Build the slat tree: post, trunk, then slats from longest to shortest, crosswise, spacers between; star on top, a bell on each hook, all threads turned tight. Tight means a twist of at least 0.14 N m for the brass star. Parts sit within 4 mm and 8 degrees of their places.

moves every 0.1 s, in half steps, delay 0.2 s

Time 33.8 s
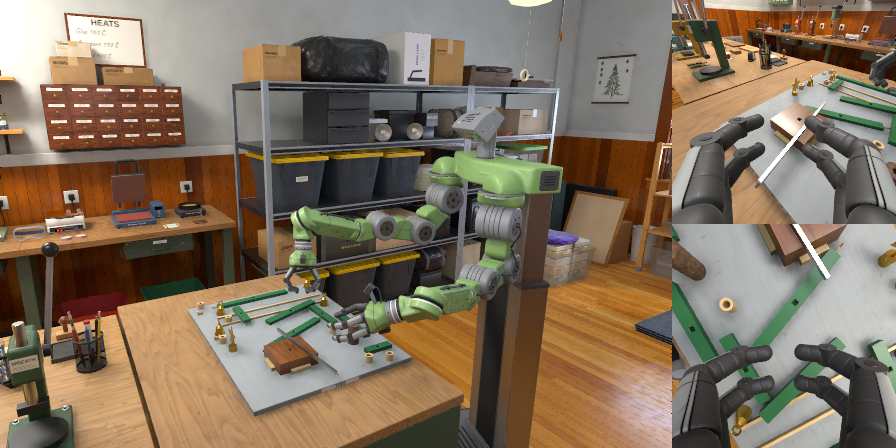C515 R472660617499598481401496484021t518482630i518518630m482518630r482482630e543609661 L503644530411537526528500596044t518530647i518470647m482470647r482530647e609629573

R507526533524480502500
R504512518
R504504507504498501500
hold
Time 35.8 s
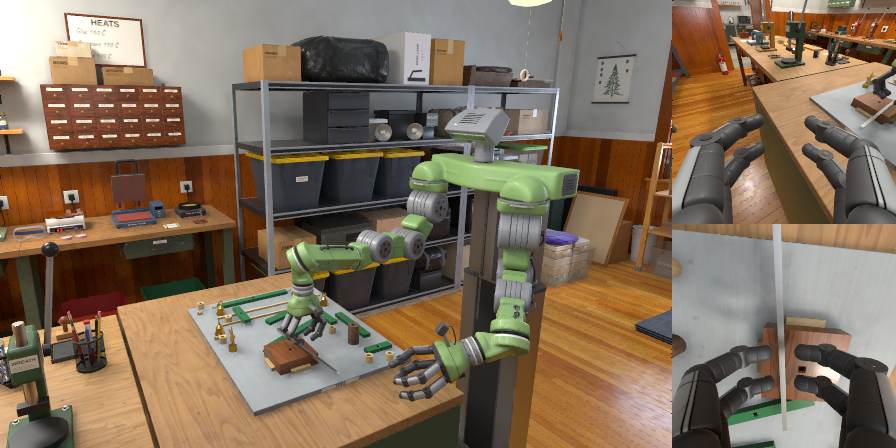C515 R478666551500600500420500440021t518482630i518518630m482518630r482482630e533611605 L536644470407537496496500600044t518530647i518470647m482470647r482530647e623629544

hold
hold
hold
hold
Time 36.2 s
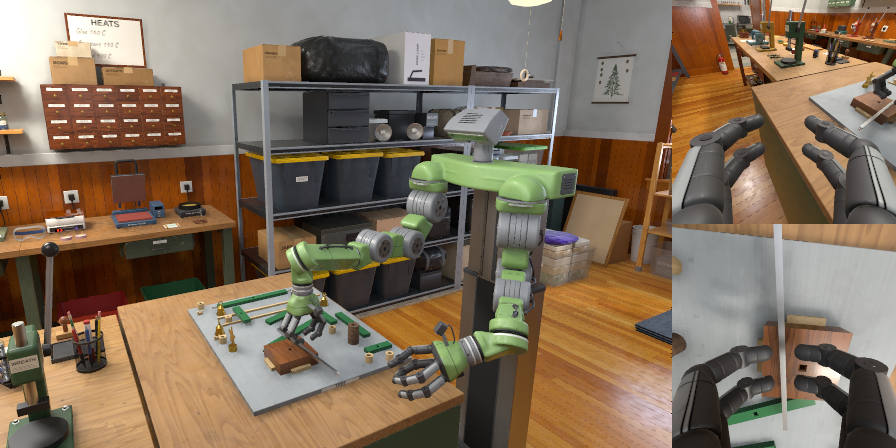C515 R478666550500600500420500440021t518482630i518518630m482518630r482482630e533611605 L536645469407537496496500600044t518530647i518470647m482470647r482530647e623629543

R503498508
R504498507
hold
R503498503
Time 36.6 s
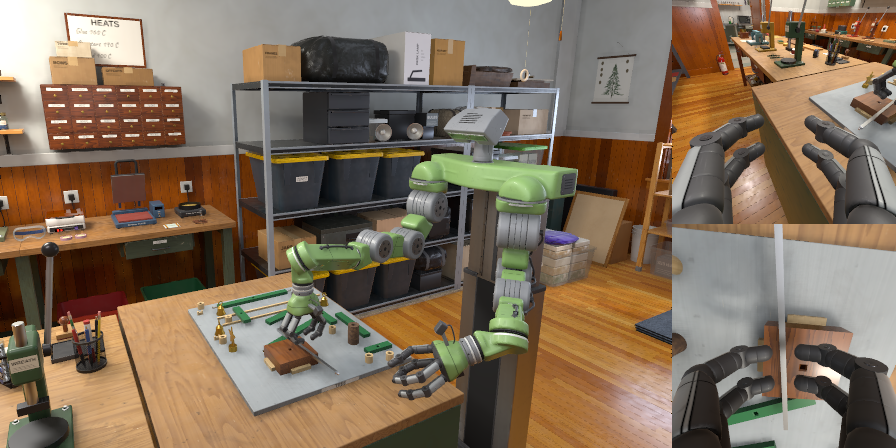C515 R478666551500600500420500440021t518482630i518518630m482518630r482482630e533611605 L536644470407537496496500600044t518530647i518470647m482470647r482530647e623629544

hold
hold
hold
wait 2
R501498504
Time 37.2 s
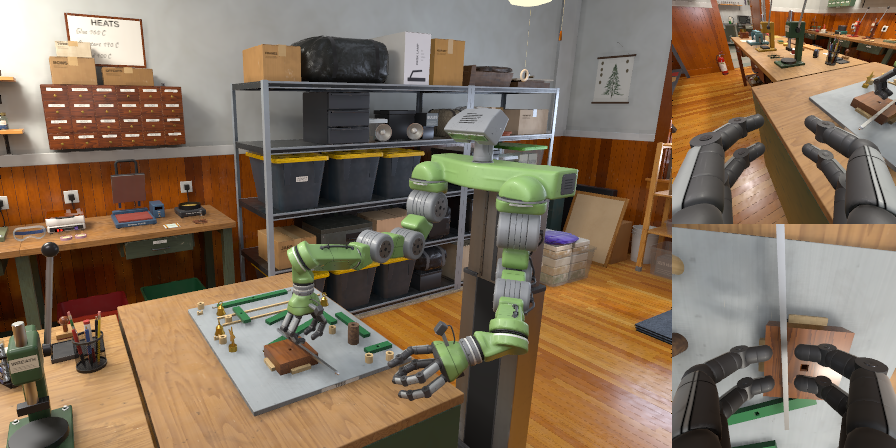C515 R478666551500600500420500440021t518482630i518518630m482518630r482482630e533612605 L536644470407537496496500600044t518530647i518470647m482470647r482530647e623629544

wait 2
R501500504500498500500
R501500502
R501500502
R503500501498500501500
hold
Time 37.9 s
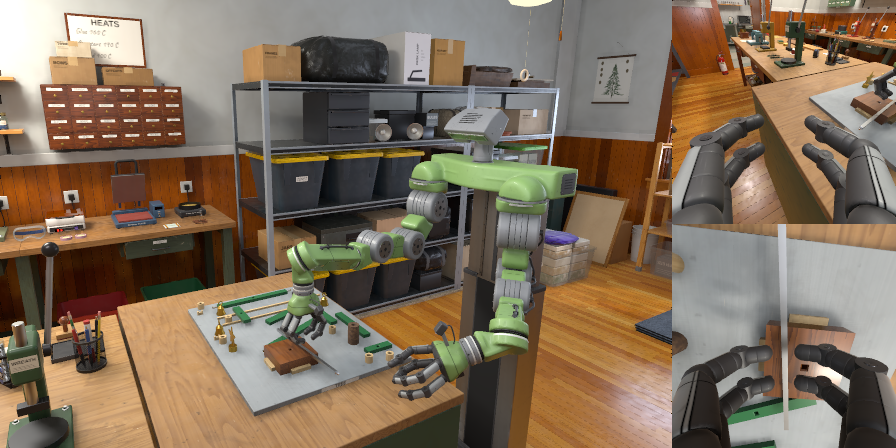C515 R478666551500600500421500439021t518482630i518518630m482518630r482482630e533612605 L536644470407537496496500600044t518530647i518470647m482470647r482530647e623629544

R501498504
R501500504
R501512504
R501526504
